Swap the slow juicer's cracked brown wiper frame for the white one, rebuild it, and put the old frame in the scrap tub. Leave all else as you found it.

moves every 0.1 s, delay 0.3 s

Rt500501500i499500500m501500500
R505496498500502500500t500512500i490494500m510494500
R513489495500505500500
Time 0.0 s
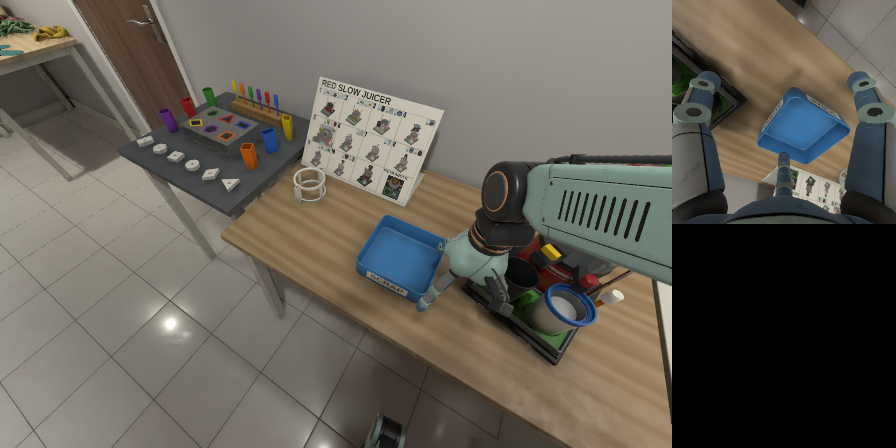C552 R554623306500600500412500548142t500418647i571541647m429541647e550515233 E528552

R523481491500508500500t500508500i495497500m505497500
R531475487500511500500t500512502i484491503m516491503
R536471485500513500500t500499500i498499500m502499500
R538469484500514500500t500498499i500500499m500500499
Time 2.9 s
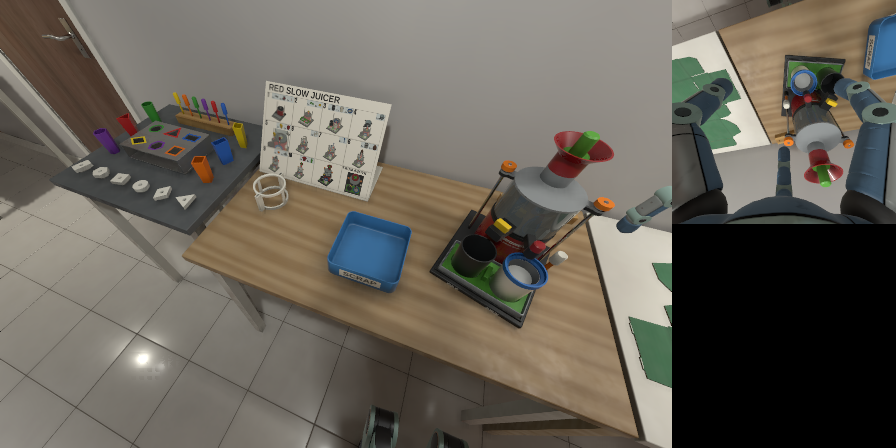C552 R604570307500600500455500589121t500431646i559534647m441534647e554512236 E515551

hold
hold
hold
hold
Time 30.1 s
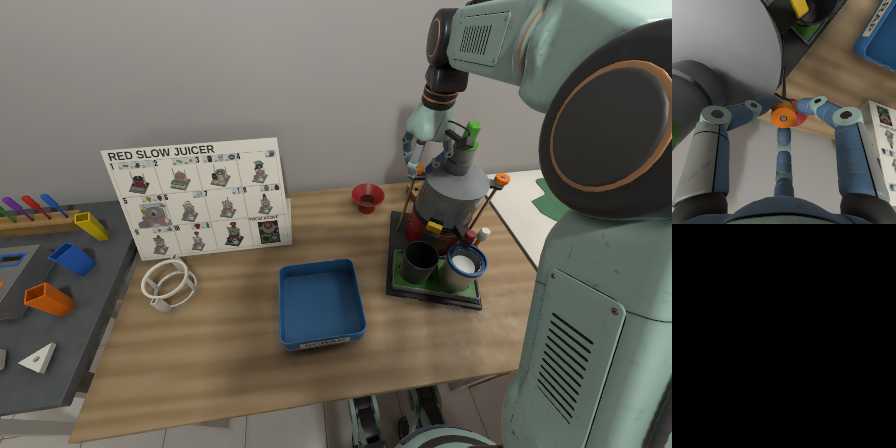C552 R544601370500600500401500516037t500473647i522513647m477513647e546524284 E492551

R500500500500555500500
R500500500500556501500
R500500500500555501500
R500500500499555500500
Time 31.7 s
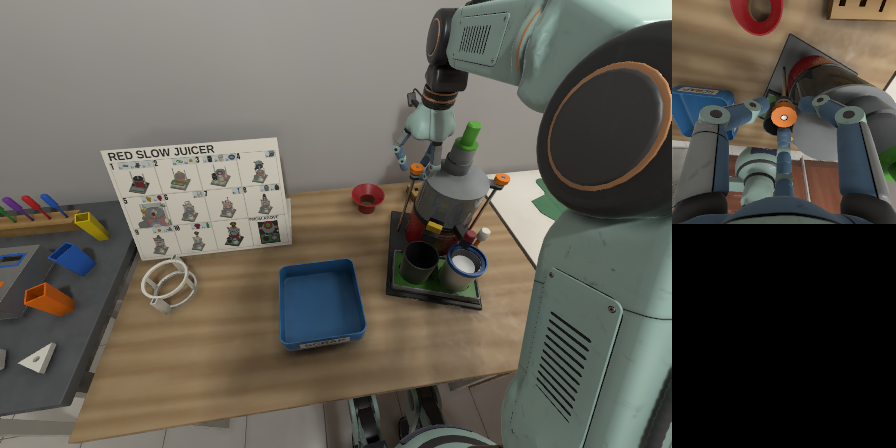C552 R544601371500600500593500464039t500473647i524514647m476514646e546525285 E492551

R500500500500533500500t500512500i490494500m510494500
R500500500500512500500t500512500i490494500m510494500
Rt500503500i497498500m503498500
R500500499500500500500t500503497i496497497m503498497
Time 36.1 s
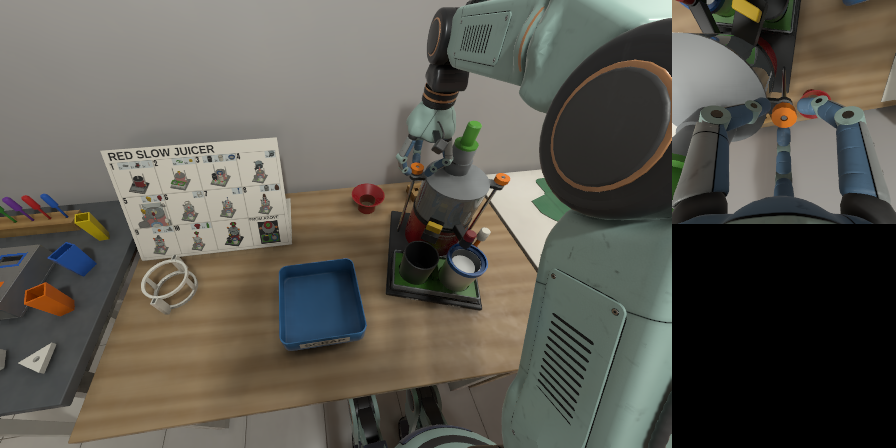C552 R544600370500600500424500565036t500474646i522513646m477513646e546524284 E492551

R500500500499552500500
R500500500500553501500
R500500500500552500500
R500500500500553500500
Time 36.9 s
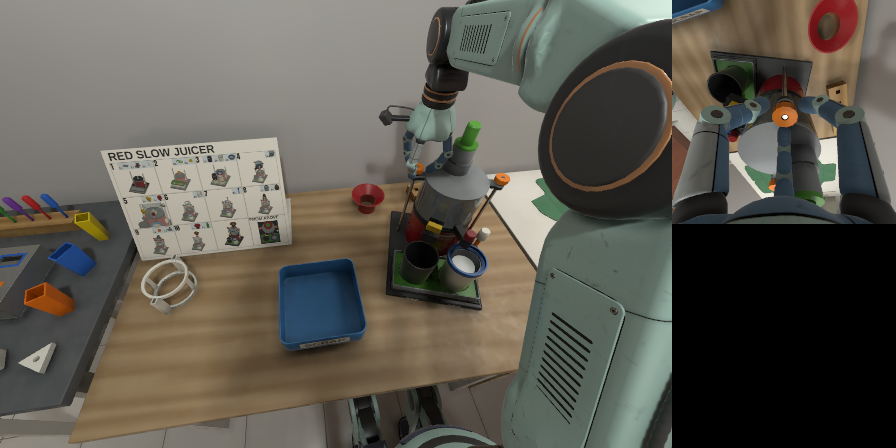C552 R544600371500600500566500576039t500473647i524514646m477514647e546524285 E492551

R500500500500549500500t500507500i495497500m505497500
R500500500500532500500t500513500i490494500m510494500
Rt500513500i490494500m510494500
R500500500500502500500t500502499i495497500m505497500
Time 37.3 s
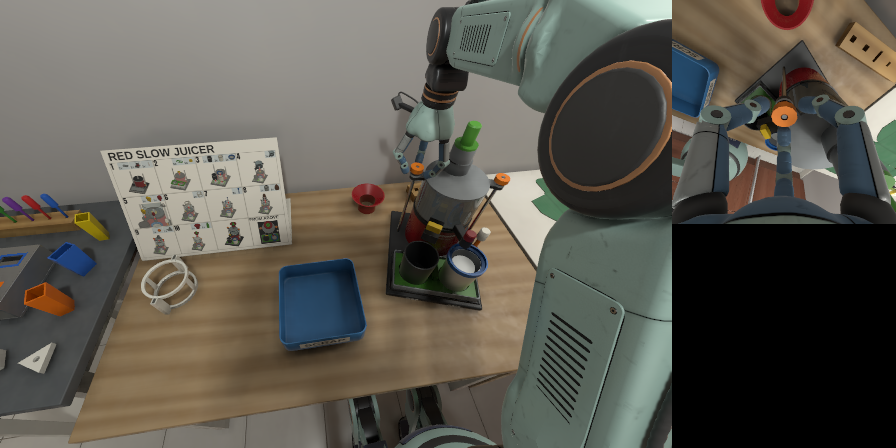C552 R544600371500600500600500508039t500473647i524514646m477514647e546524285 E492551

Rt500505496i495497496m505497496
Rt500510493i488493492m510493492
Rt500514493i485492491m514492491
R500500500500496500500
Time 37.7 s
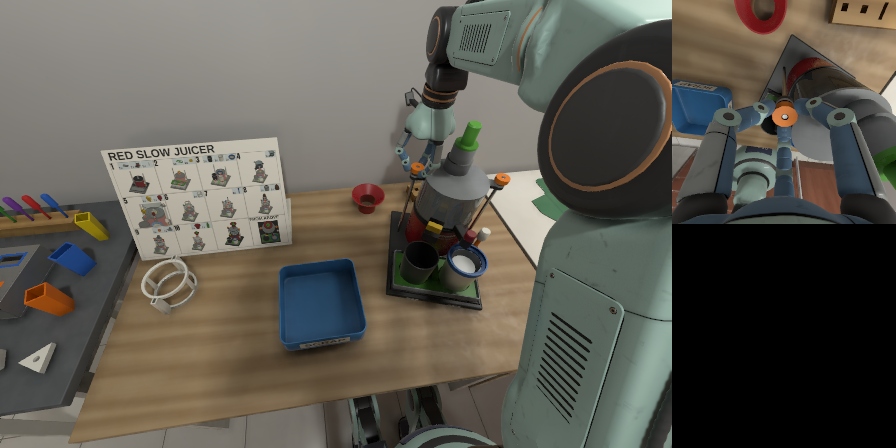C552 R544600371500600500598500479025t500480649i518511648m483510648e546524285 E492551

R500499500500478500500
R501499500500459500500m513493493
R501499500501449500500i487490492
R500499500500447500500
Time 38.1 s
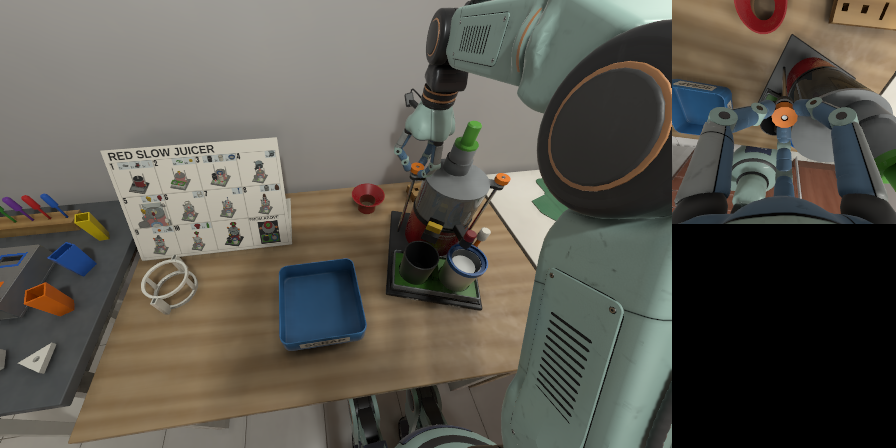C552 R544601371500600500598500481023t500480646i517510646m483509646e546524285 E492551

R500499500500448500500
R500499500500448500500
R500499500500448500500i488490493m515495493
R500499500500447500500
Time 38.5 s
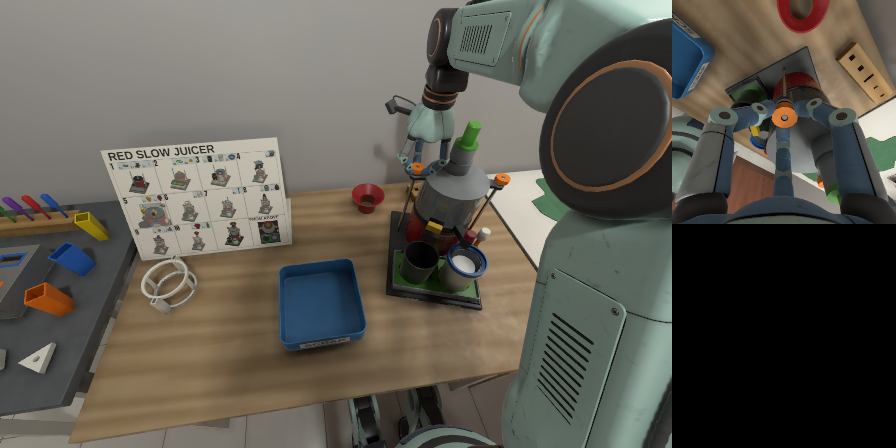C552 R544601371500600500588500548023t500481646i517511646m483509646e546524285 E492551

R500499500500448500500
R500499500500448500500
R499499500500448500500i488489493
R499499500500447500500
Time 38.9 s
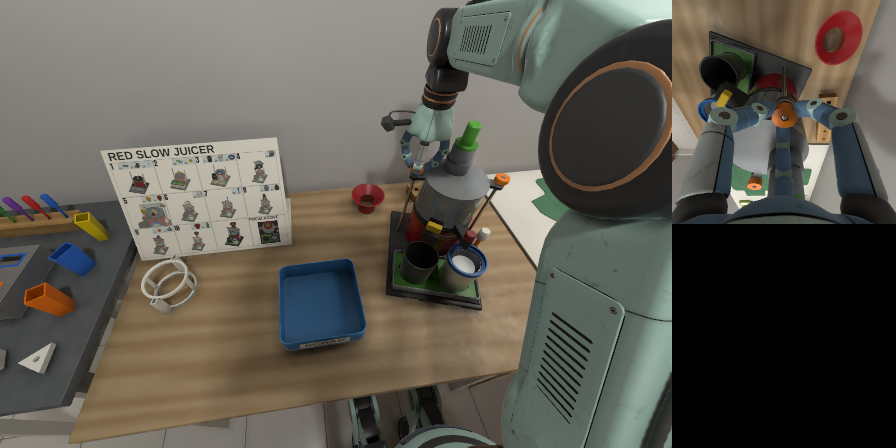C552 R544601371500600500528500596023t500481646i517511646m483509646e546524285 E492551

R499499500500448500500
R499499499500448500500
R499499499501448500500
R499499499501448500500
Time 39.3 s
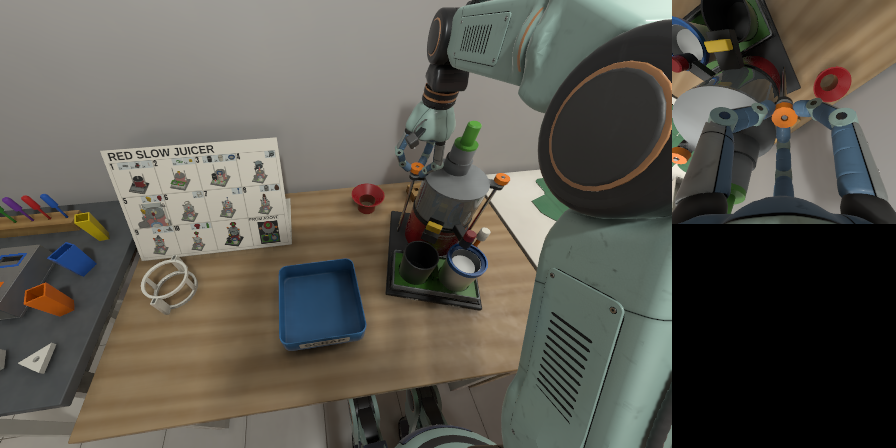C552 R544601371500600500451500587023t500481646i517510646m483509646e546524285 E492551

R499499499500448500500
R499499499500447499500
R499499499500448499500i488488493m515496493
R499499499500451500500t500509496i491491495m512497495
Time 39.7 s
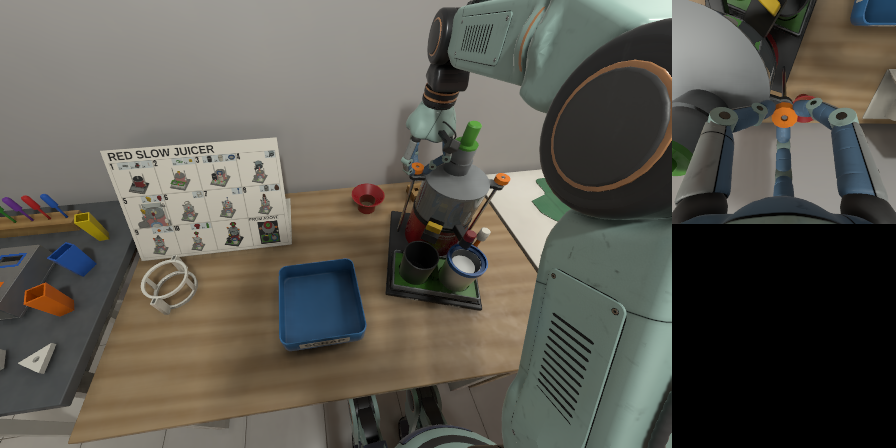C552 R544601371500600500404500528023t500481646i517510646m483509646e546524284 E492551

R500499499500469500500t500503499i497497499m504499499
R500499499500491500500t500499500i500501500m499500500
R500499499500521500500t500497500i502502500m497501500
R500500499500544500500t500496500i504503500m496502500
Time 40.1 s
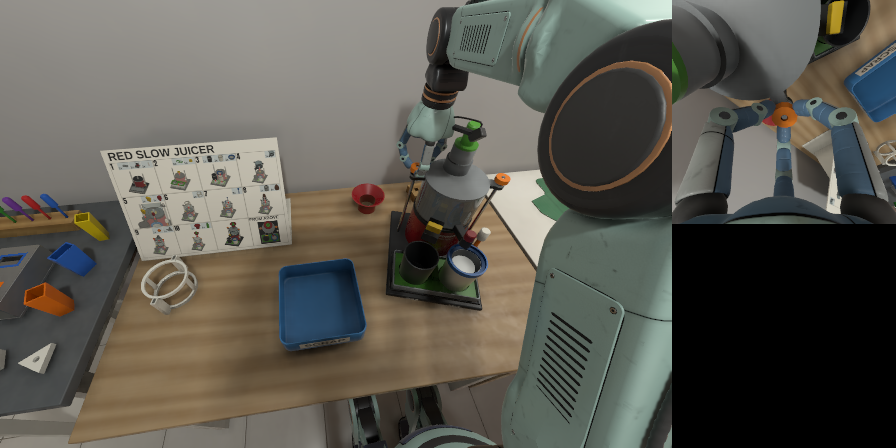C552 R544600371500600500411500454023t500480646i518510646m483509646e546524285 E492551

R500500499500554500500t500494500i506504500m494503500
R500500500500556501500i504502500
R500500500500556501500t500497500m497502500
R500500500499552500500t500507500i495497500m505498500
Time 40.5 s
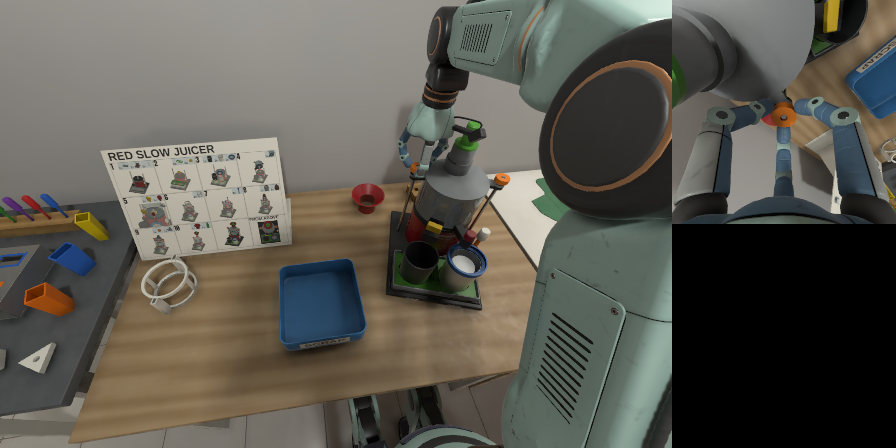C552 R544600371500600500403500475029t500477646i520511646m480511646e546524284 E492551

R500500500499533500500t500512500i490494500m510495500
R500501500500509500500t500512500m510495500
R500500500500479500500t500501500i498499500m503499500
R500500500500456500500t500504497i495497496m506496496
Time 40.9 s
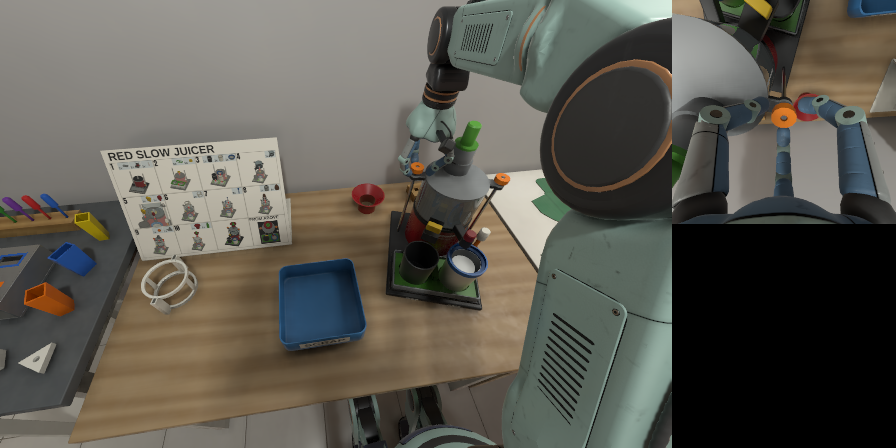C552 R544600370500600500416500554037t500474647i523513646m477513646e546524285 E492551

R500501500500445500500t500509494i490493493m512493492
R500500500500444500500t500512494i487491492m515492492
R500499500500445500500t500512494i487492493m514492492
R500498500500449500500m513492493
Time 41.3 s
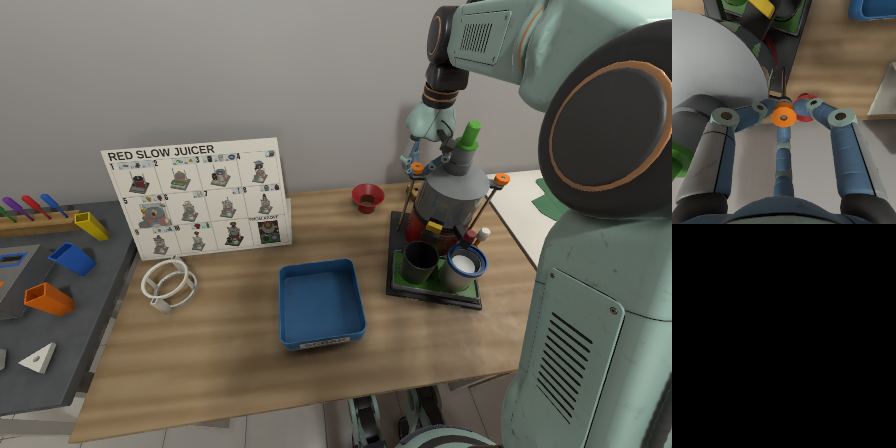C552 R544600371500600500406500534026t500480647i518511647m481510647e546524285 E492551

R500498500500467500500
hold
R500500500501498500500t500509496i490493495m510493495
Rt500507497i492494496m508494496
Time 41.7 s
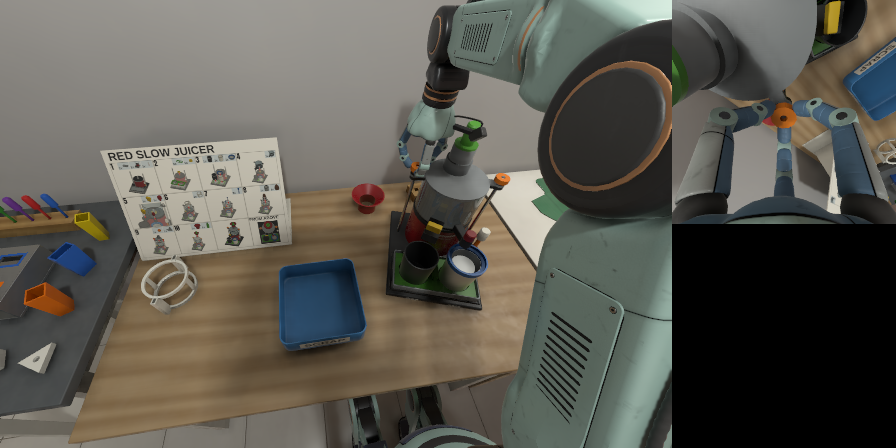C552 R544600371500600500411500454023t500481646i517510645m483510645e546524285 E492551

hold
hold
Rm508494496
R500501500
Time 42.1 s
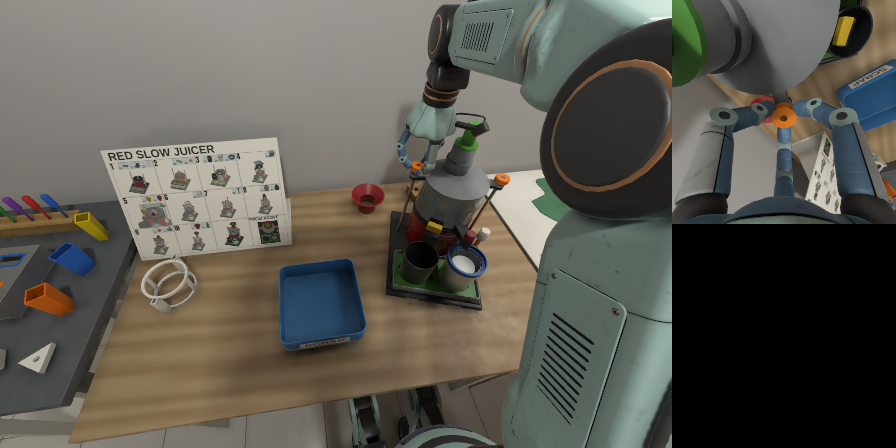C552 R544600371500600500417500445023t500480646i517510645m483510646e546524284 E492551

hold
hold
hold
R500490500
R499481499500501500500
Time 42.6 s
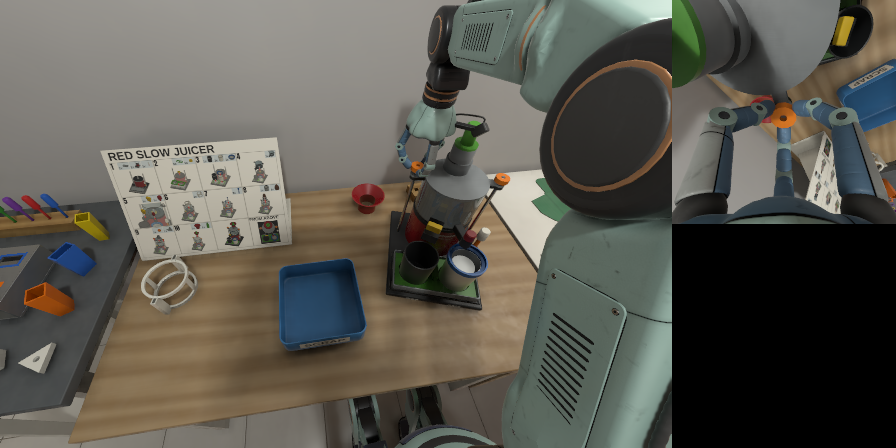C552 R544600371500600500416500445024t500480646i517510645m483510646e546524284 E492551

R496482497500506500500
R492488496499513500500
R487495495499522500500
R484500493500529500500
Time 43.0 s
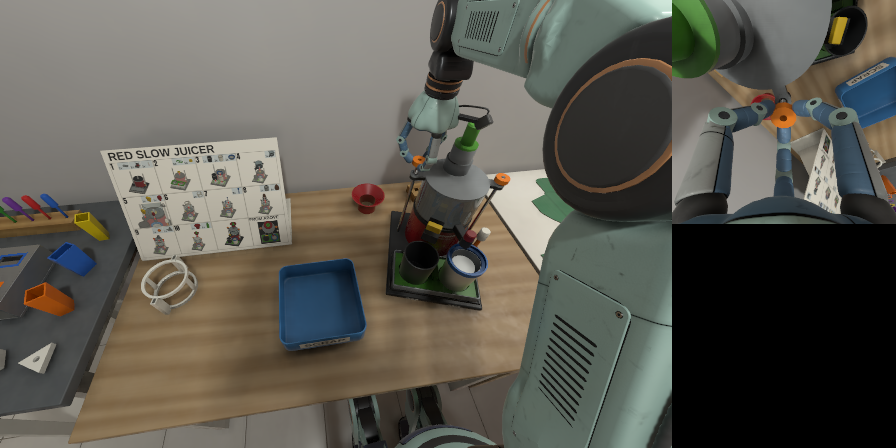C552 R544595370500600500415500447024t500480646i517510645m483510646e546524284 E492551

R482502491500533500500t500509496i492494496m508493496
R482504490500533500500t500510496i490493495m510492495
R484508492500529500500t500512495i489492494m511491494
R486514494500524501500t500512494i488491493m512491493
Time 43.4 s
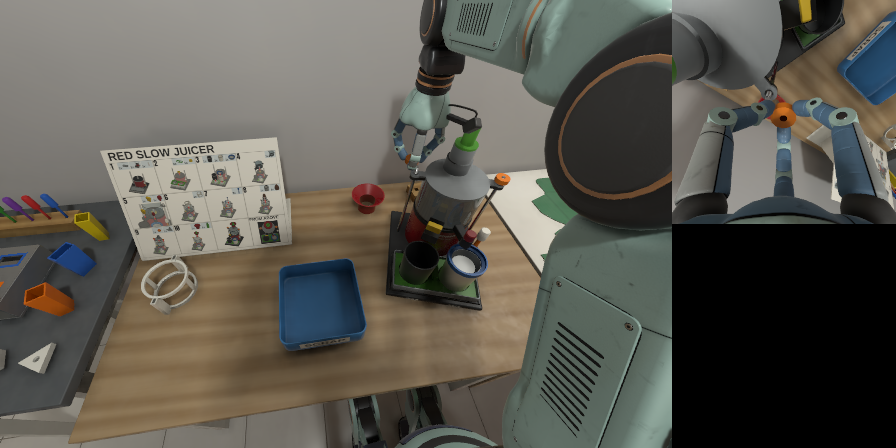C552 R538593368500600500402500480024t500480646i517510645m483510646e545523282 E492551

R489526495500521501500
R489537494499520500500
R488546494499520500500t500511495i490492495m511492494
R488551495500521500500t500512495i489491494m512491494
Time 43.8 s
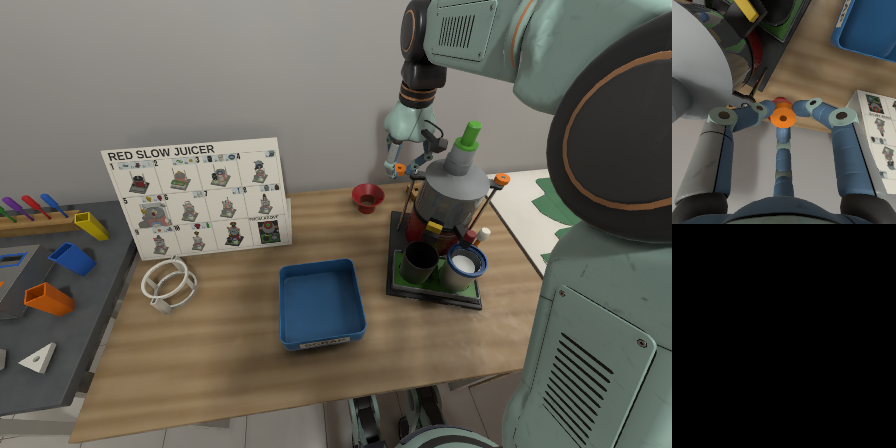C552 R531598364500600500402500521023t500480646i517510645m482509645e543521279 E492551

R489554495500520500500
R490553495500519500500
R489553494501519500500
R489553495501519500500
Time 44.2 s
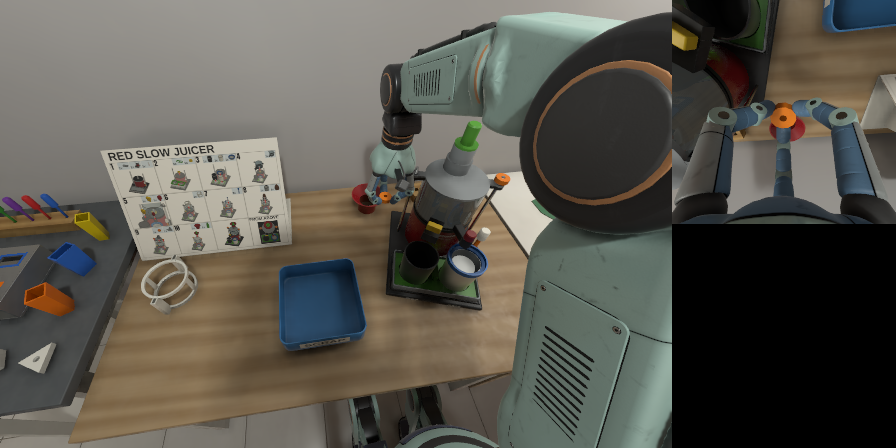C552 R526619362500600499413501550023t500480646i517509645m483509645e541523282 E492551

R490553495500519501500
R490550496500517501500
R493542496500512500500
R496531498501506500500
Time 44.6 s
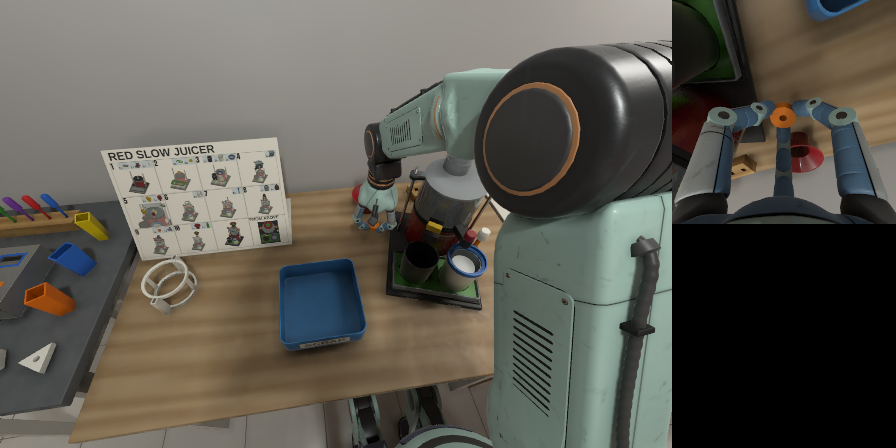C552 R522642360500600500431501572023t500480646i517509645m483509645e538528290 E492551

R499521499
R500514500t500509496i493494497m506493496
R500507500500500500500
hold
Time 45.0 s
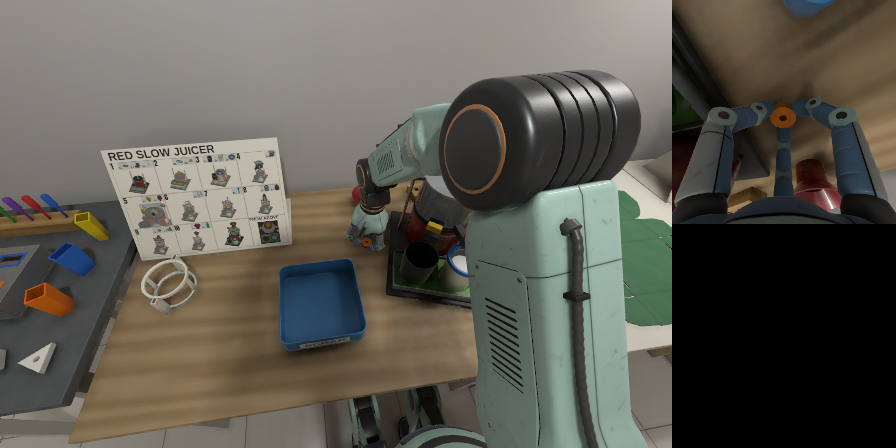C552 R519659358500600500443500582023t500480646i517509645m483509645e535536297 E492551

Rt500510496i492493496m509492496
Rt500511495i490492494m510491494
Rt500509496i492494496m508493496
R500501500t500503499i497498499m503498499
R500500500t500499500i501501500m499501500
Rt500497500i503502500m497502500
Rt500496500i504502500m496502500
hold
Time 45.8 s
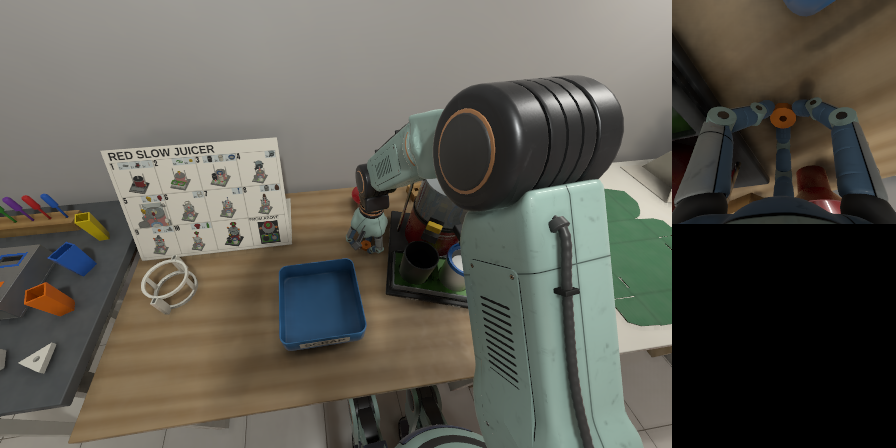C552 R519662358500600500443500582024t500479646i517510645m482510646e535537299 E492551

Rt500497500
R501497500i502501500
R501487500i502501501m499501501
R501474500
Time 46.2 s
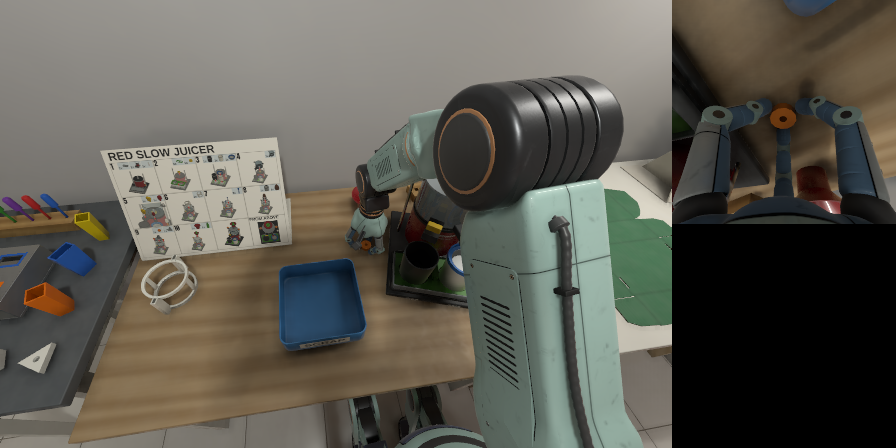C552 R519662358500600500443500582033t500475646i521512646m478512646e535537299 E492551

R503460500500502500500t500499501i501501501m499501501
R506450500500503500500t500497500i502502500m498502500
R509446500500503500500t500497500m498502500
R511445500499504500500t500498500
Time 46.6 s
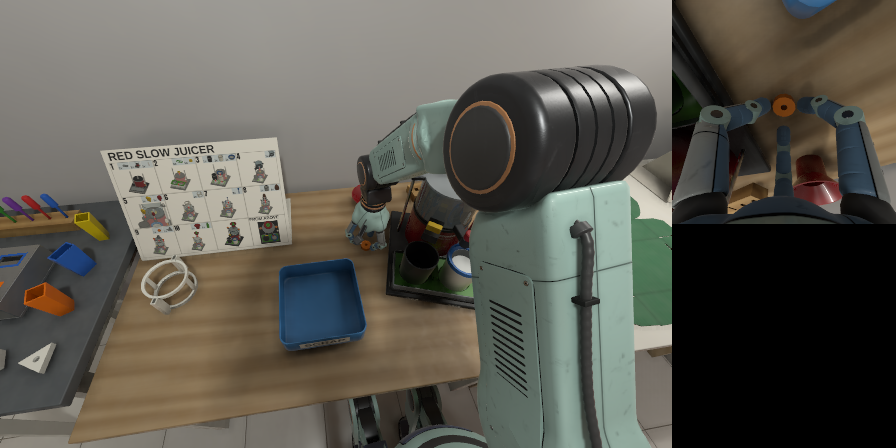C552 R519654358500600500443500582036t500474646i523513646m477513647e535534296 E492551

R511445501499504500500
R510445501499504500500
R510445501500505500500
R510446500500505500500
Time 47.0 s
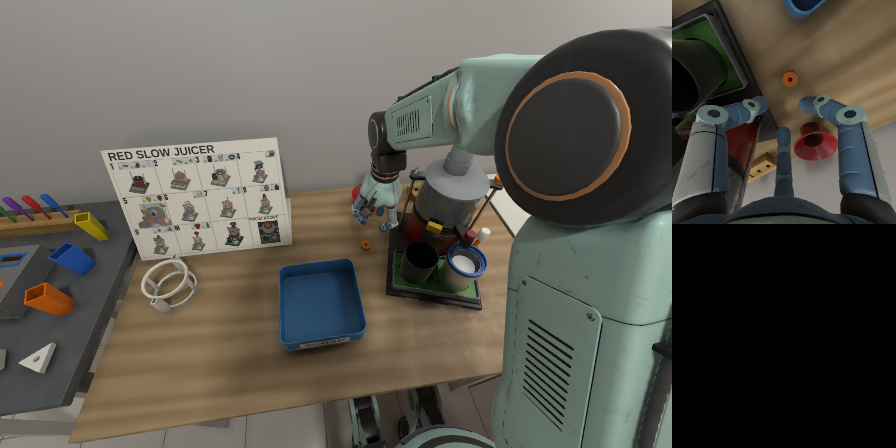C552 R523630358500600500448500586041t500471646i525514646m475514647e539525286 E492551

R510452500500504499500
R512459501499504499500
R517466501499507500500
R524469502500510500500
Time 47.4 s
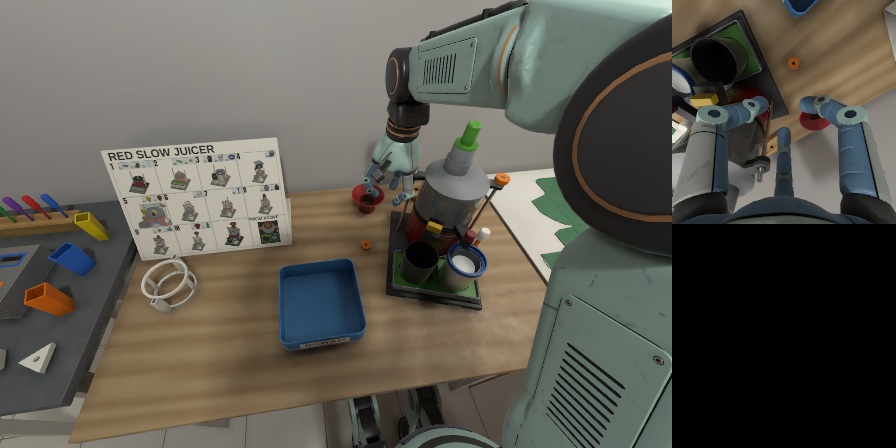C552 R528606359500600501454499589042t500471646i525514646m475514647e542520277 E492551

R532467502500513500500
R537464502500515500500
R541463502500516500500
R543464502500517499500
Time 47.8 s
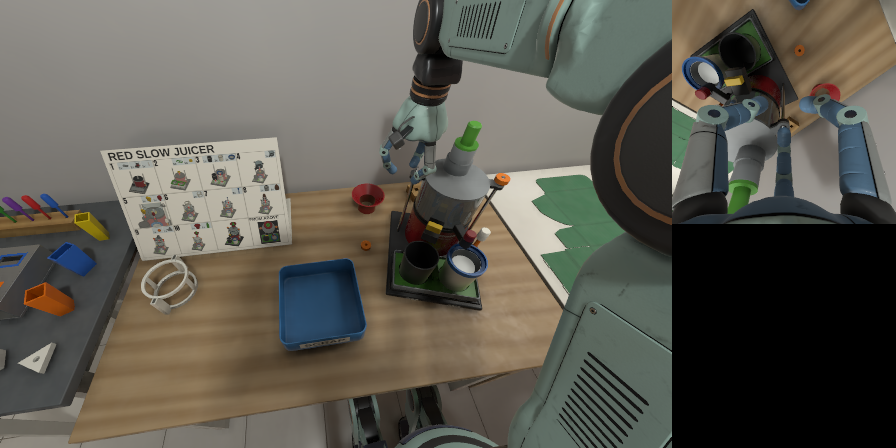C552 R537591359500600500465500594042t500471646i525514646m475514647e544518273 E492551

R546471503499519499500
R549480503499521500500
R550487503500521500500
R547492503500520499500
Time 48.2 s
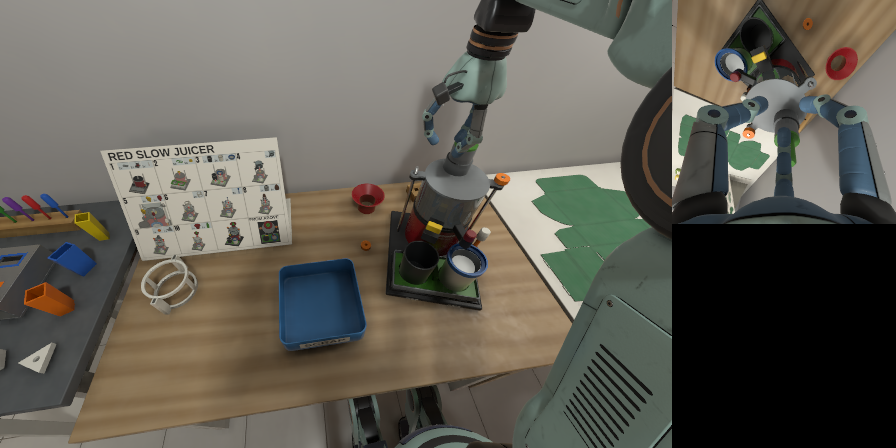C552 R554575360500600500490500599042t500471646i525514646m475514647e548518273 E492551

R540500502500516499500
R531509502500513499500
R526520502500511499500
R522530502500509500500
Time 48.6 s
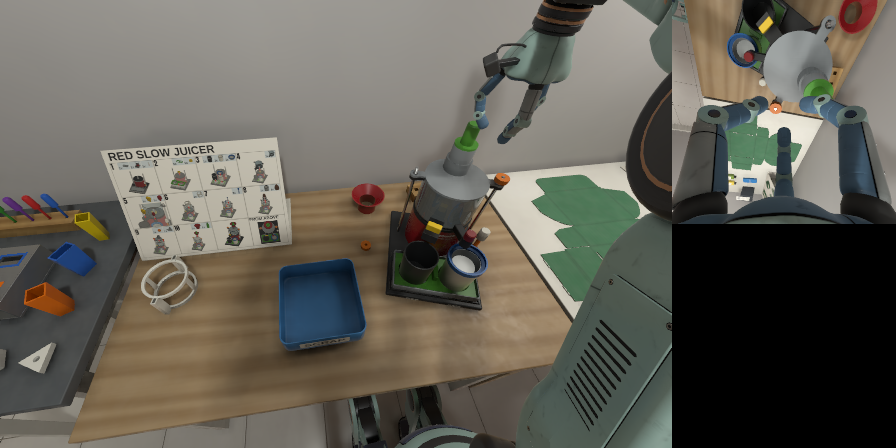C552 R575570361499600500520500598042t500471646i525514646m475515647e554520277 E492551

R519539502500508500500
R517544501500507499500
R511537500500505499500
R505526500
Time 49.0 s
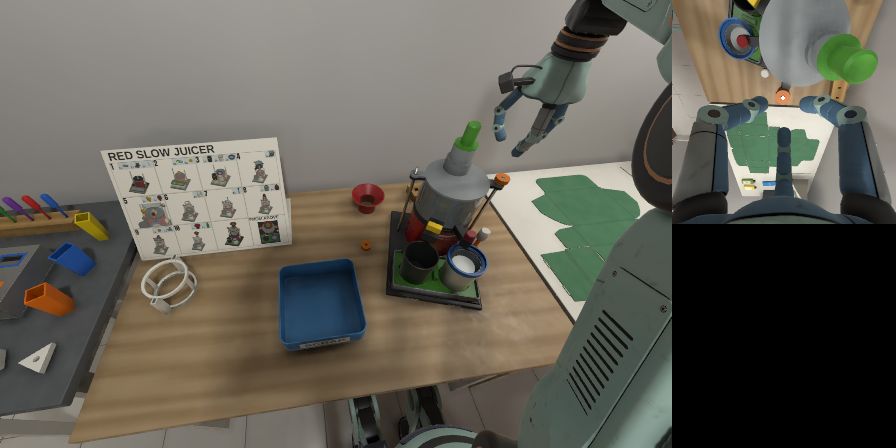C552 R586580362499600500535500594042t500471646i525514646m475515647e557522280 E492551

R501513500
hold
hold
hold
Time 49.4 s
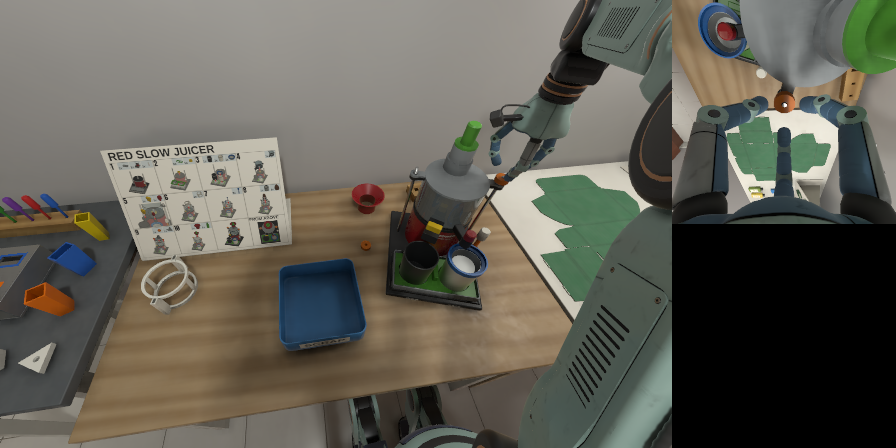C552 R591595362500600500541500591042t500471646i525514646m475515647e559523281 E492551

R500507500
R500514501
R500515500
R500512500
R500508500
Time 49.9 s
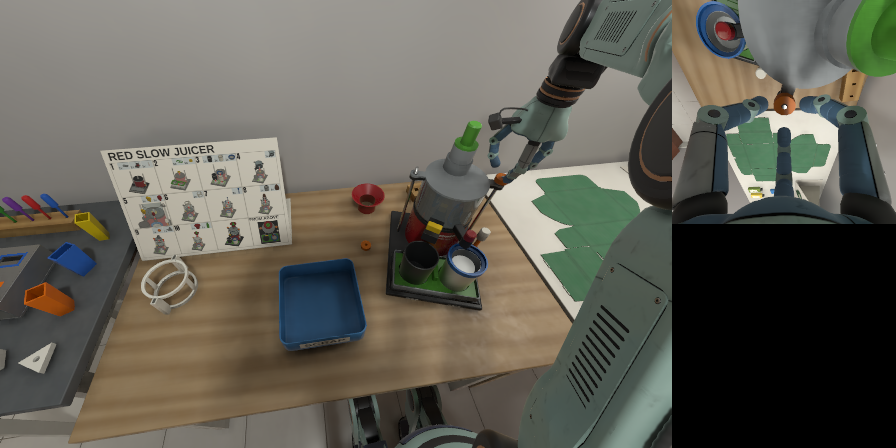C552 R591596362500600500541500591042t500471646i525514646m475515647e559523282 E492551

hold
R500500500
Rt500506500i496497500m505497500
Rt500512500i490494500m510494500
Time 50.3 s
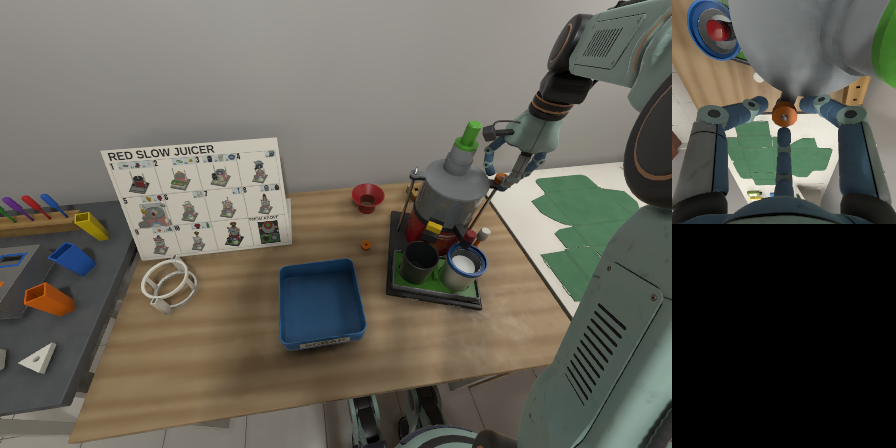C552 R591601362500600500541500591042t500471646i525514646m475515647e559523282 E492551

Rt500512500m511494500
Rt500511500i490494500m510494500
Rt500502498i496498498m503498498
Rt500506495i491495494m508495494
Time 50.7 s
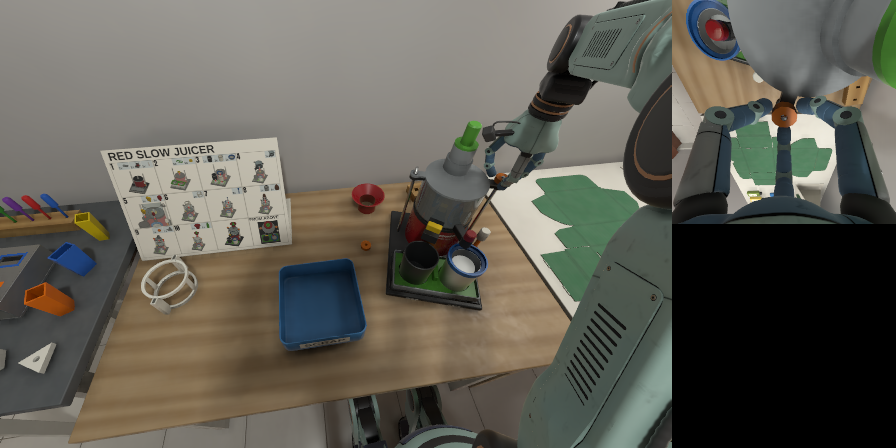C552 R591601362500600500541500591028t500479647i520511647m481511647e559523282 E492551

Rt500511493i485491490m514492490
Rt500508496i490494494m509494494
Rm508495495
hold
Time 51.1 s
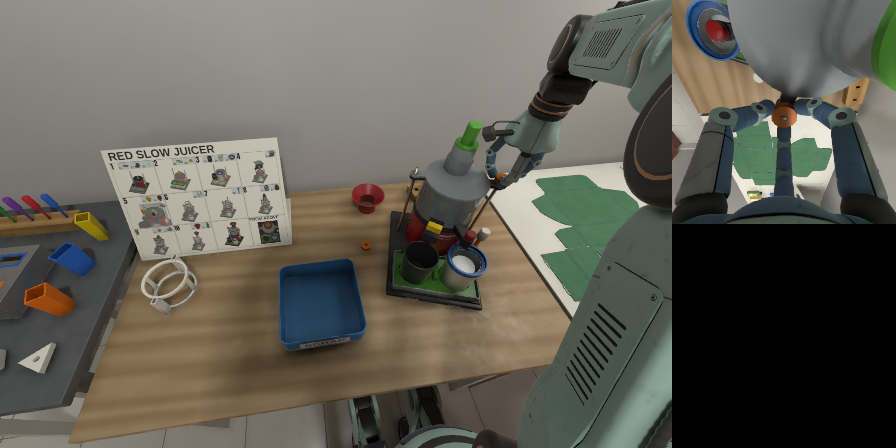C552 R591601362500600500541500591024t500480646i518510646m483510646e559523282 E492551

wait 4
R501498500
hold
Ri489494495m509495496
Rt500510496i488493494m511494495
R500498500501496500500t500512494i485491492m513492493
R500498500501479500500
R501498499500461500500i486491492
R501498500500453500500
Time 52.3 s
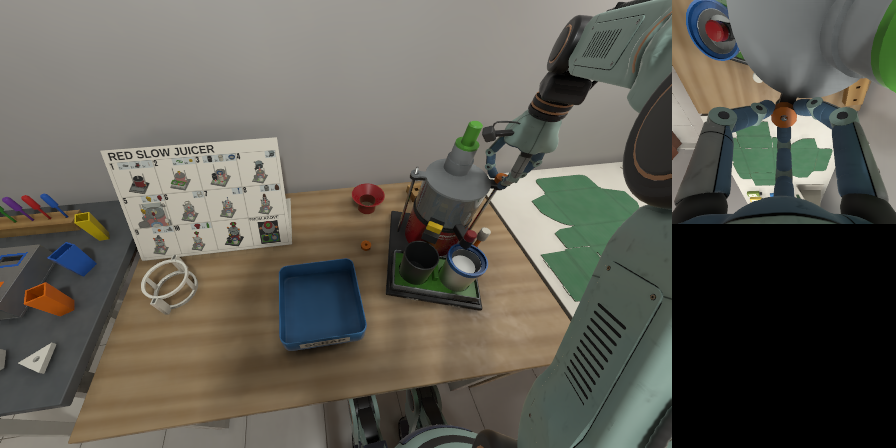C552 R591602362500600500540500592024t500480646i518510646m484510646e559524282 E492551

R501498500500451500500
R501498500500450499500
R501498500500451499500
R500498500500450499500
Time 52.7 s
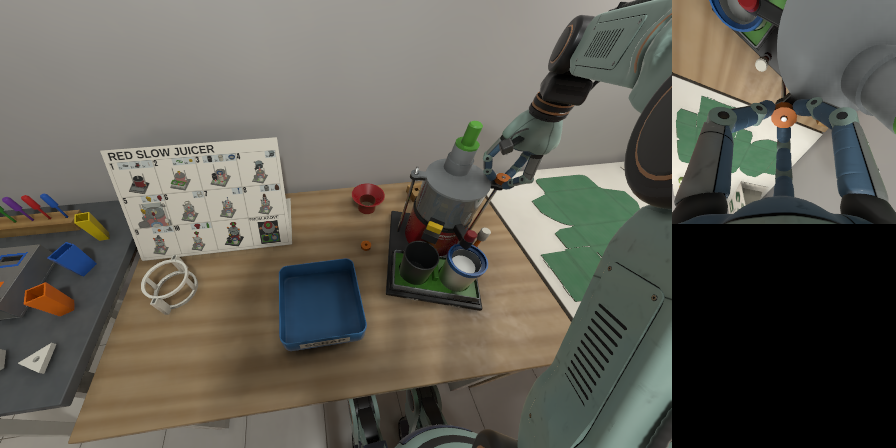C552 R591601362499600500484500599023t500480646i518510646m483509646e559523282 E492551

R501498500500450500500
R501498499500451500500
R501498500500451500500
R500498500500450500500
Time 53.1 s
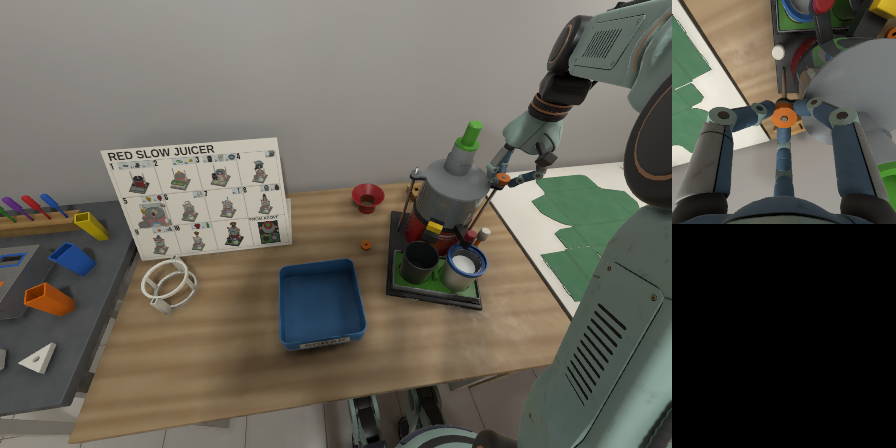C552 R590601362500600500422500562023t500481645i518510646m483509646e559523282 E492551

R500498500500450499500
R501498500501450499500
R501498500501451500500
R501498499500450500500
